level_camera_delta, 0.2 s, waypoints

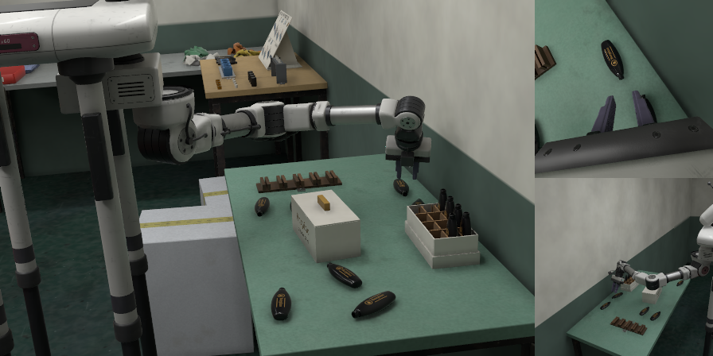R 334 617 1756, 6 87 49, 97 6 -23, 30. Base. Camera 708, -2 33 95, 100 6 0

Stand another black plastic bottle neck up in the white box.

R505525521500474493500 B501501500
